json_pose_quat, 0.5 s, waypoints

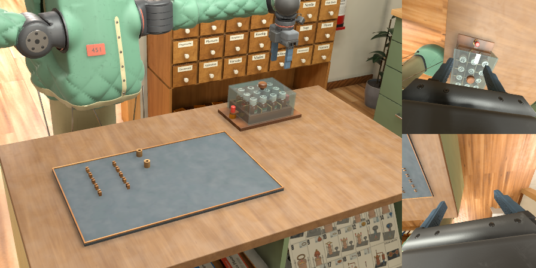R 598 -619 284, 0 0 -100, 0 -100 0, 110. L 541 479 183, 0 0 -100, 99 -11 0, 69. Base. Camera 1794 -727 861, -71 50 -50, 56 83 4
{"right": {"position": [0.598, -0.619, 0.284], "rotation": [0.000, -1.000, 0.000, 0.001], "gripper": 0.110}, "left": {"position": [0.541, 0.479, 0.183], "rotation": [0.000, 0.745, 0.667, 0.002], "gripper": 0.069}, "base": [0.000, 0.000, 0.000]}

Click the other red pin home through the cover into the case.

{"right": {"rotation": [0.000, -1.000, 0.000, 0.002]}, "left": {"position": [0.500, 0.443, 0.210], "rotation": [0.000, 0.745, 0.667, 0.000]}}
